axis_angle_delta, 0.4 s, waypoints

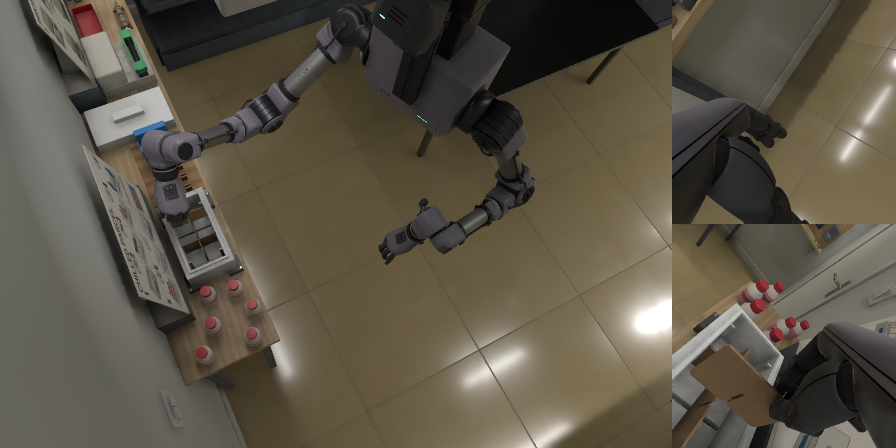R 662 -316 1040, 28 -8 -96, 40 92 4, 0, tips 15 40 124, 21 54 126, 5 54 125, -12 42 56, -28 40 51. L 242 204 872, -22 25 -94, -67 66 33, 96, tips 15 12 123, 26 -105 124, 5 -106 125, -16 -106 122, -40 -102 103. Base. Camera 855 296 2369, -33 -18 -93, -63 77 7

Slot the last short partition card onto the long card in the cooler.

right position: 0.0 0.0 -3.9; rotation: 0.97 -0.13 0.23 2.5; thumb: 0.2 1.2 -0.4; index: -0.1 -0.7 -0.2; middle: 0.0 -0.5 -0.2; ring: 0.0 -0.1 0.0; little: 0.0 0.0 0.0
left position: 0.0 0.0 0.0; thumb: 0.0 0.0 0.0; index: 0.0 0.0 0.0; middle: 0.0 0.0 0.0
base: 0.0 0.0 0.0
